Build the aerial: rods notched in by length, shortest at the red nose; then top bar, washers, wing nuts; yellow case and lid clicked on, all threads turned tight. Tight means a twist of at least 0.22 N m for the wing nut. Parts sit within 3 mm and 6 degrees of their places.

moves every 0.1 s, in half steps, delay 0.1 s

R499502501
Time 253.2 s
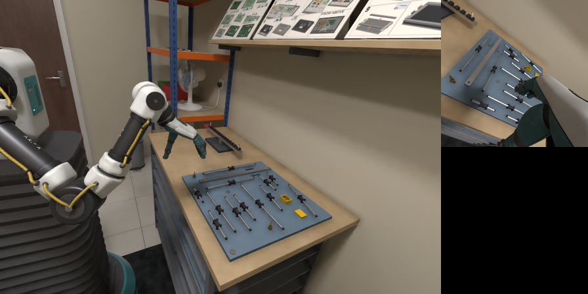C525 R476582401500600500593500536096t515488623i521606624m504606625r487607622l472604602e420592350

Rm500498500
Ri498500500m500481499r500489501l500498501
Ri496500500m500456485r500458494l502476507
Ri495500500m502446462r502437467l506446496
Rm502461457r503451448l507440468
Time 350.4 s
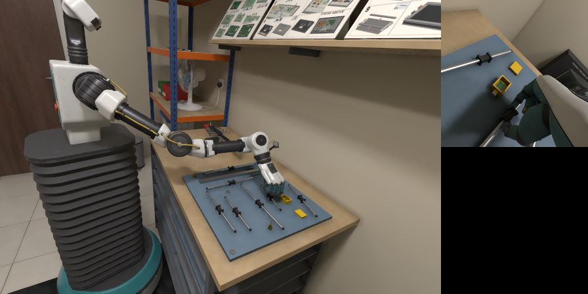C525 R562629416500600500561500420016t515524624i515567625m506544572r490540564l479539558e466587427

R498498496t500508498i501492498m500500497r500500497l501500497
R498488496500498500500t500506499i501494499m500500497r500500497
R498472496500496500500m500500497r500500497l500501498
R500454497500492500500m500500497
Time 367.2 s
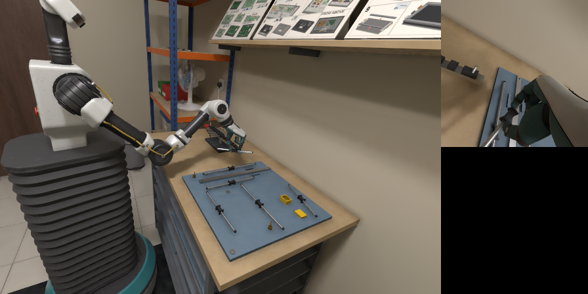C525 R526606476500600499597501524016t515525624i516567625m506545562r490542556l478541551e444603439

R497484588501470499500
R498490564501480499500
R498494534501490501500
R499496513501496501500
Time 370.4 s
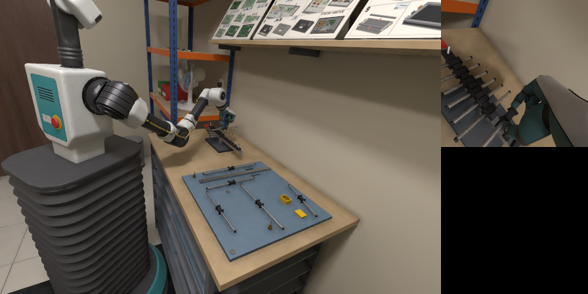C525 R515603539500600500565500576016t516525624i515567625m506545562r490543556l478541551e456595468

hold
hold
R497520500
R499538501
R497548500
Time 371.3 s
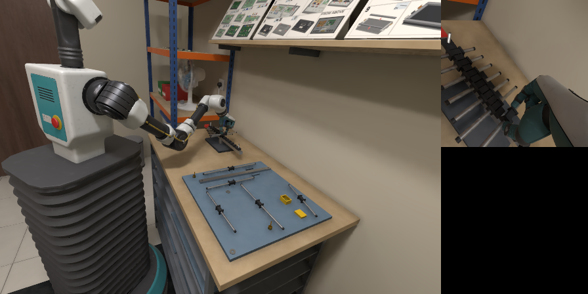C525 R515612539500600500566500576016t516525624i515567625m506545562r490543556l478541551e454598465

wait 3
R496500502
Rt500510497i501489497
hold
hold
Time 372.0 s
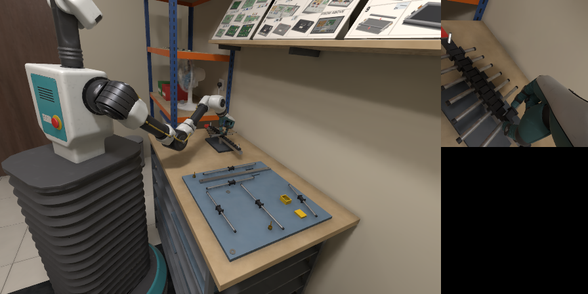C525 R515612540500600500566500576016t516525624i515567625m506545562r490543556l478541551e454598466

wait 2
R499502499
R499506499500502503500
R499510499
R499512499
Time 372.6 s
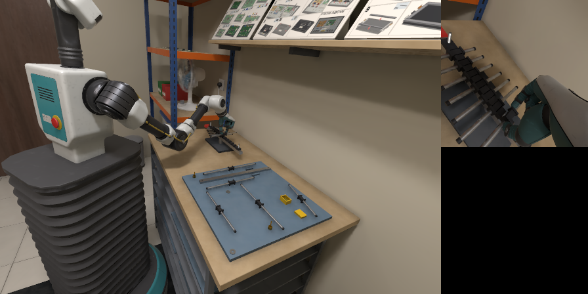C525 R515612540499600500566501575016t515525624i515567625m506545562r490543556l478541551e454598465

R499512499
R499514499
R497514500
R496514499
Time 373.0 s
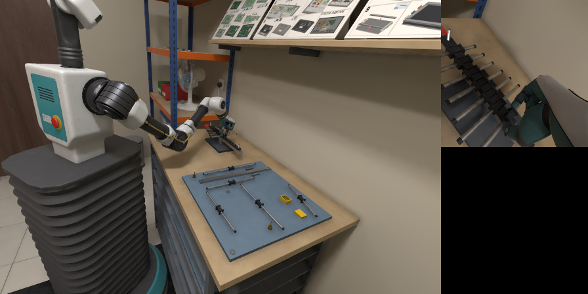C525 R515615540499600500566501575016t515525624i515567625m506545562r490543556l478541551e454599465

R496512499
R499508499
hold
hold
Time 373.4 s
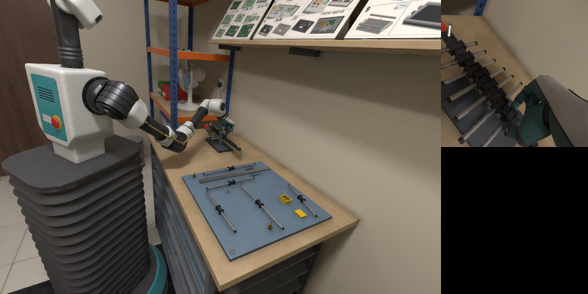C525 R515617539499600500566501575016t515525624i515567625m506545562r490543556l478541551e454600464

R497500500t500509498i502491498
R497498500t500504499i501496499
Rt500499500i500501500
Rt500497500i499503500
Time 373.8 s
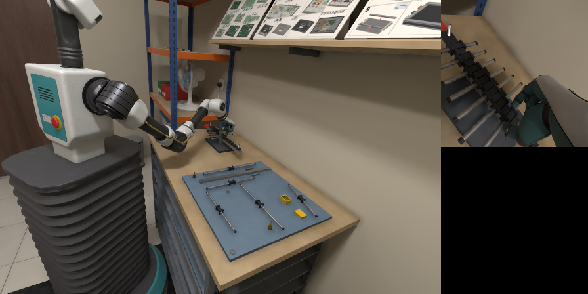C525 R515617540499600500566501575016t515525624i516567625m506545562r490543556l478541551e454600464

Rt500495500i499504500
Rt500493500i500508500m500499504r500499504l500500502
Rt500496500i500506500m500499506r500499503l500499503
Rt500498501m500500507r500498506l501498506
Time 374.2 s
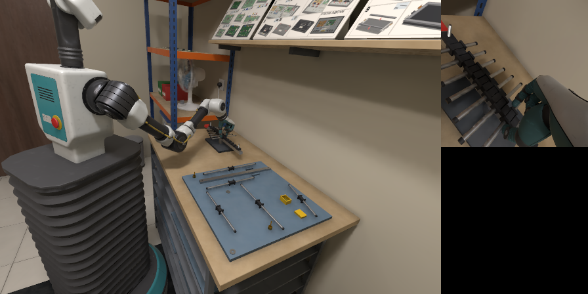C525 R515617540499600500566501575024t515520624i515572625m506544563r490543557l478541552e454600464

R499492499m500500506r500499504
R499478499500502500500m500500505l500500503
R507458487500510500500m500500504r500500502l500500502
R517444467501520499500r500500502l500500502
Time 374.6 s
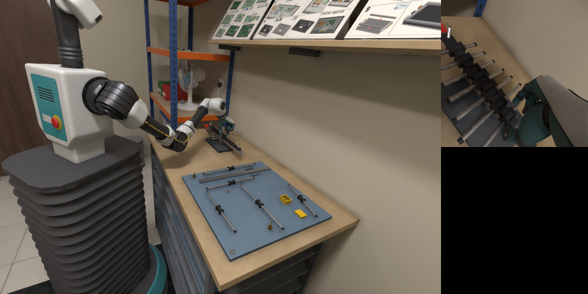C525 R515615539498600500566501575027t515517625i515576625m506544572r490541562l479540557e454599465

R533448444504528498500m500500501
R547468423506534500500r500500502
R555490409503538500500
R558500406503540500500
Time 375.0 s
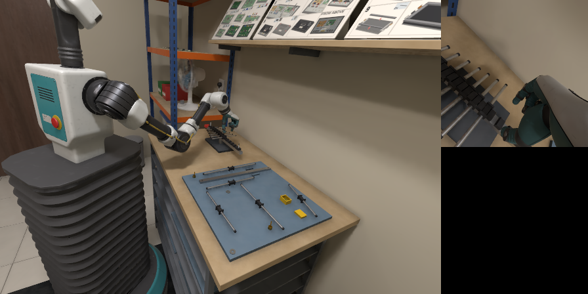C525 R521606530499600503579499562027t515517625i515576625m506544574r490541565l479539559e459599461

R558504406504540498500r500499501
R556506408504538498500
R556506408504538498500
R558506409504538498500
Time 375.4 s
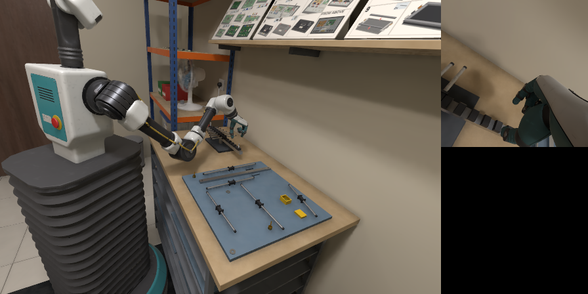C525 R534606511501600506593497538027t515517625i515576625m506544574r490540566l479540559e467603448

R558506406504540498500
R556506408503538500500
R556504408506538500500
R558506409506538500500
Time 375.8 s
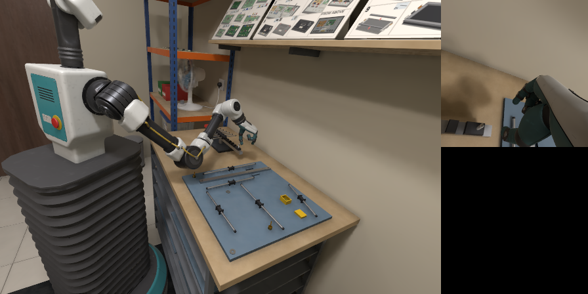C525 R546607492503600508599496511027t515517625i515576625m506544574r490540566l479540559e476604433

R556506408504540498500
R558506406504540498500
R556504408504540498500
R558504406504540498500
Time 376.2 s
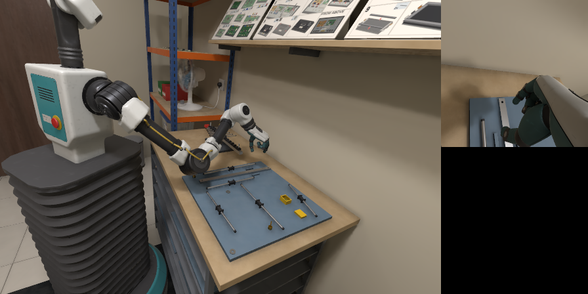C525 R558608473506599511599495484027t515517625i515576625m506544574r490540566l479540559e483600417

R558506409503538500500
R558506409504538498500
R556506408504540498500
R556506408504540498500
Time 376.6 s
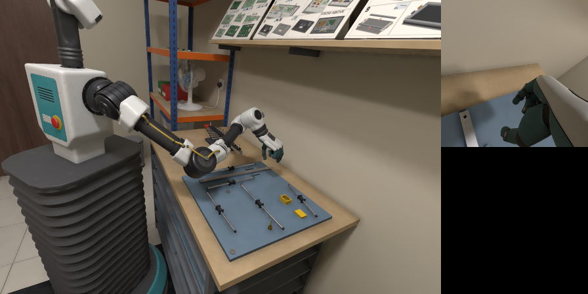C525 R570609455510599512591496458027t515517625i515576625m506544574r490540566l479540559e489592405

R556506410504538498500
R556504410504538498500
R556506408504540498500
R556512410504540498500
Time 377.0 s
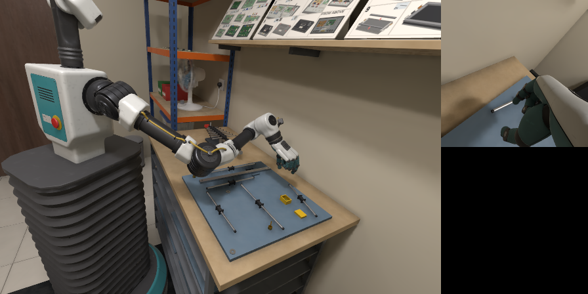C525 R582610436514598512575497434027t515517625i515576625m506544574r490540566l479540559e492585400

R551524419504536498500
R540542434504532498500
R525548455501524499500
R511544480499516499500
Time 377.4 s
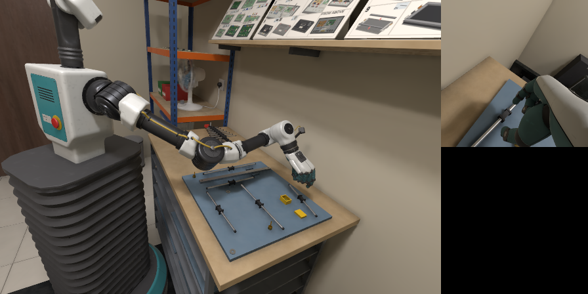C525 R593615419517598512556500417027t515518625i515576625m506544574r490540566l479540559e495582405

R499528499
R494514503499502499500
hold
hold
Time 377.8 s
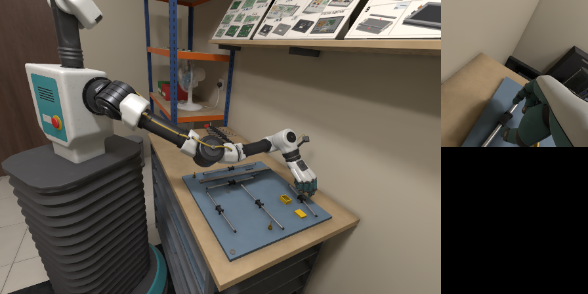C525 R594621417518598510550500414027t515518625i515576625m506544574r490540566l479540559e495583410

R500518500
R501534499501500501500
R500540497
R499530499
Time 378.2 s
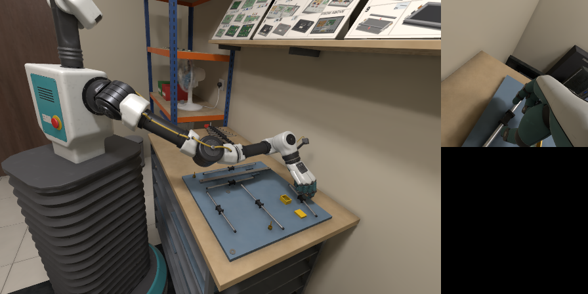C525 R594624416518598510550500413027t515518625i515576625m506544574r490540566l479540559e494583411

R497518500
hold
hold
hold
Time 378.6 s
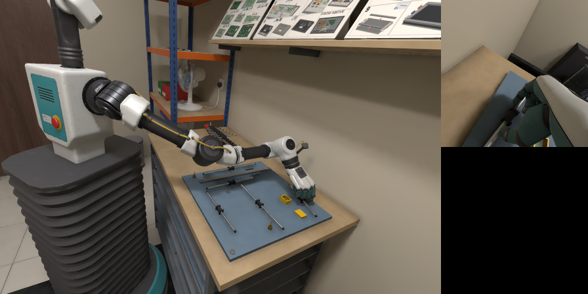C525 R595628416517598511550500413027t515518625i515576625m506544574r490540566l479540559e494584413

Rt500506500i500495500
R497502500
Rt500506500i500495500
Rt500505500i500495500
Rt500505500i500495500
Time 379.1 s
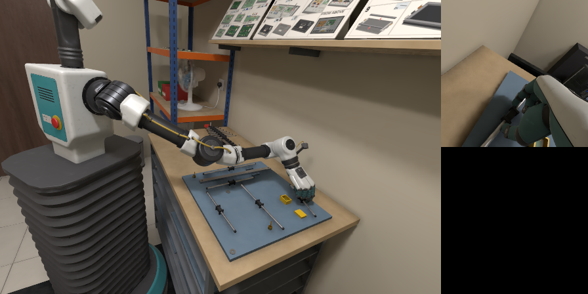C525 R595629416517598511550500413020t515523625i515572625m506544574r490540566l479540559e494584413

Rt500505500i500495500
Rt500504499
Rt501508498i502492498m500500498r500501498l500500499
Rt501512497i502488497m500500497r500500497l501500497
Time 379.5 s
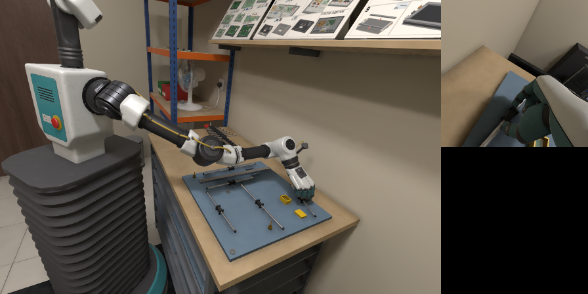C525 R595628416517598511550500413016t515526625i515569626m506544574r490540566l479540559e494584413

Rm500500497r500500497
Rt501513497i501488497m500500497r500500497l501500497
R497496500m500500497r500500497
R497486500m500500497r500500497l500500498
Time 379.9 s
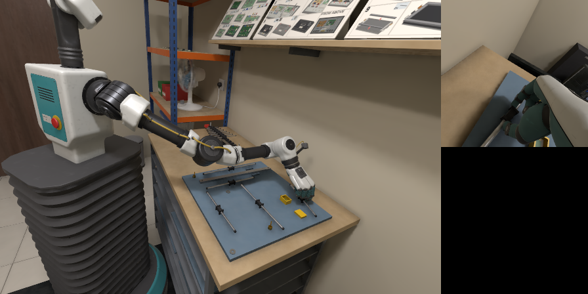C525 R595628416517598511550500413015t515526625i515568625m507544570r491540562l479540556e494584413

R499468499500496500500
R499450499500490500500m500500497r499500497l500500498
R493430504501482499500
R482412519501472499500m500500497r500501498l500501498
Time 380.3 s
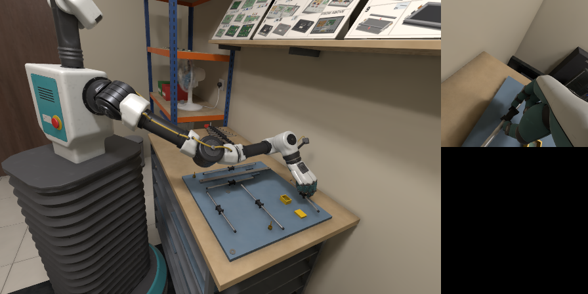C525 R595621416517598511554500416015t515526625i515568625m507544566r490540559l479540553e495583409

R466410539500464500500
R450428563500458500500
R435458581500456500500t502513497m500501498r500501499l500501499
R428484589500458503500
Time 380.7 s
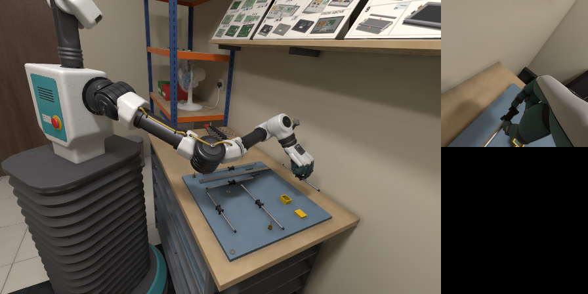C525 R588605426515598515573499432015t515526625i515568625m507544564r491541557l479541552e495577393

R425496592500458503500
R427500593501458501500r499501499
R425500595501458501500
R427500596501458501500
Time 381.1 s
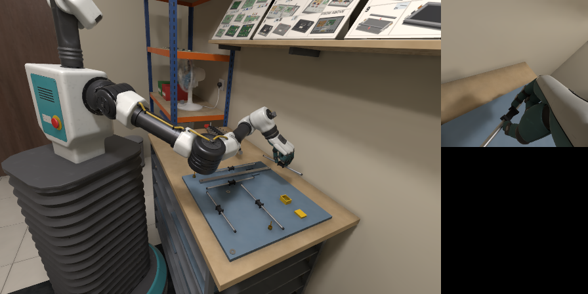C525 R573604444510598518590499456015t515526625i515568625m507545562r490542556l478542551e494572384

R427500596501456501500
R430500593501458501500
R430500593501458501500
R428500594500458500500
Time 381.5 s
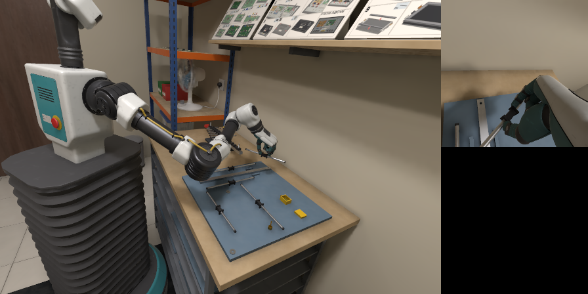C525 R559604463503598520599500484015t515526625i515568625m507545562r490542556l478542551e492582390

R428500594500458500500
R428500594500458500500
R427500596501458499500
R427500593501458499500
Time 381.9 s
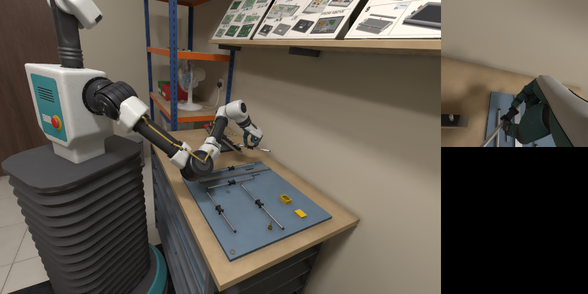C525 R544604482497598520599500513015t515526625i515568625m507545562r490542556l478542551e486597406

R428500592501458501500
R427498593501458501500
R430500593500460500500
R427500593500460500500
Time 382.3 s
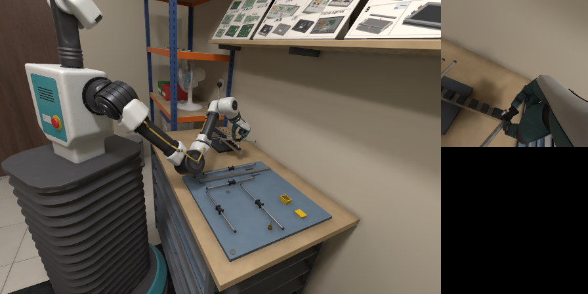C525 R530603501491598519591500541015t515526625i515568625m507545562r490542556l478542551e477605426

R427500593500458500500
R428500592500458500500
R427500593501458499500
R427498593501458499500
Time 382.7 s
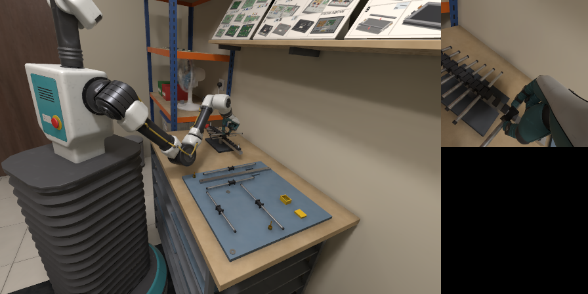C525 R516603520486598515575501566015t515526625i515568625m507545562r490542556l478542551e466606445

R427498593500458500500
R427498593501458501500
R428500592501460501500
R427500593501460499500
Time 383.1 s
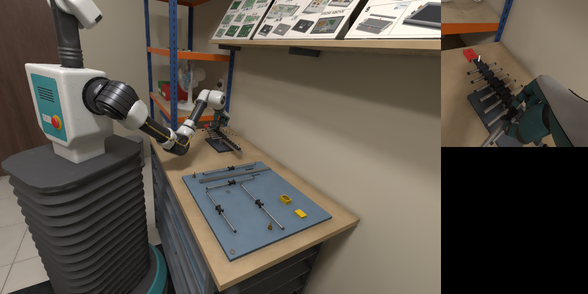C525 R501603539482598511553501585015t515526625i515568625m507545562r490542556l478542551e457602460

R427500593501460499500
R425500592500460500500
R429498587500460500500
R435498581501464499500
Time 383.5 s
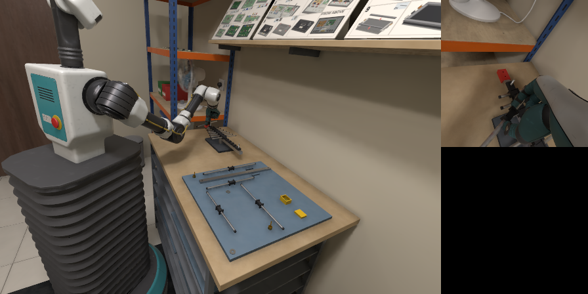C525 R487603558479598505527501596015t515526625i515568625m507545562r490542556l478542551e450592473

R446498567503474500500
R465500544503486500500
R480500522503492500500
R492500509
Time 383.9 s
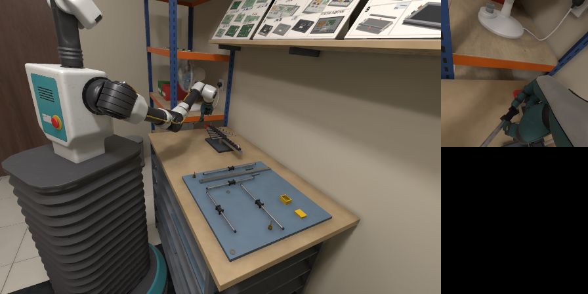C525 R478603570479598502510500600015t515526625i515568625m507545562r490542556l478542551e446582481

R496500502500500500500
hold
hold
B501502497
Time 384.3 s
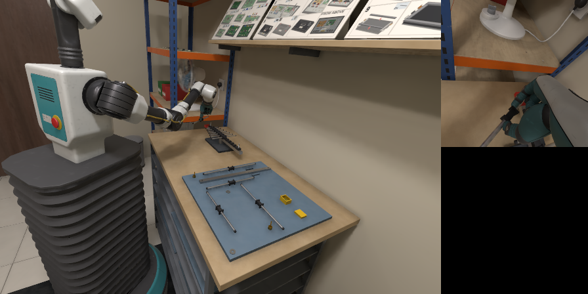C525 R477603570479598502509500600015t515526625i515568625m507545562r490542556l478542551e446581482

B502507488
B505514475
B508522461
B511529448
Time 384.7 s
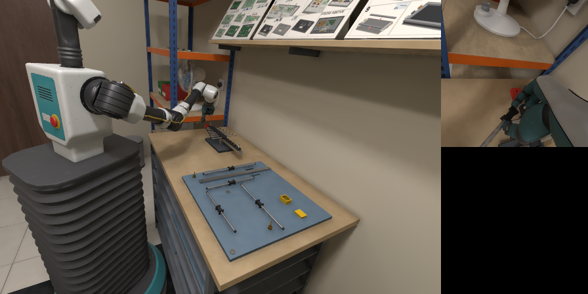C525 R481603568479598503514500599015t515526625i515568625m507545562r490542556l478542551e446581482

B514535437
B516539430
B517542425
B518544421
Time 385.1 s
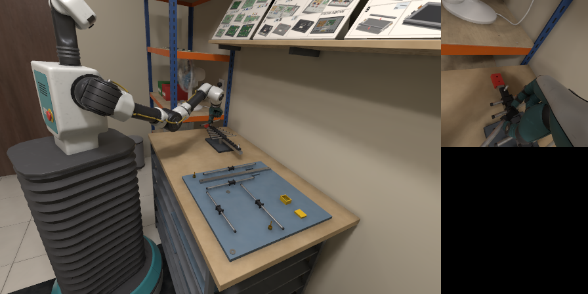C525 R495603560480598507532500595015t515526625i515568625m507545562r490542556l478542551e445581481

B518544420
B518543423
B516540429
B514536435
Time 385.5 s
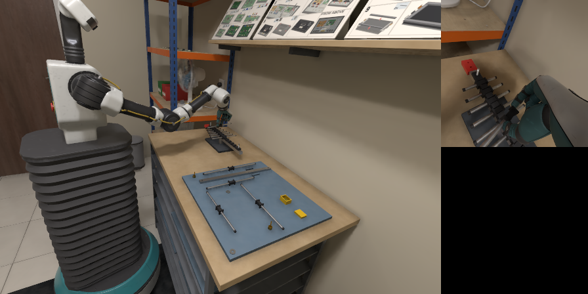C525 R509603548482598510552501586015t515526625i515568625m507545562r490542556l478542551e443582479

R501498484 B512529445
B510524456
B506517470
B503509484
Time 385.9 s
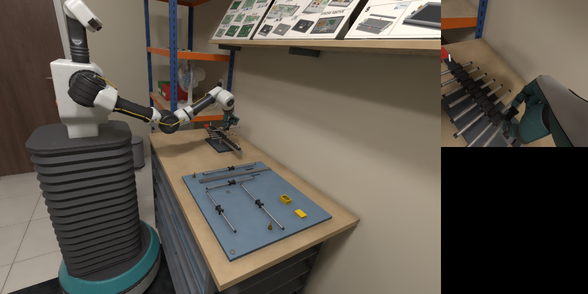C525 R518603535484598513564500577015t515526625i515568625m507545562r490542556l478542551e443583477

hold
hold
hold
hold
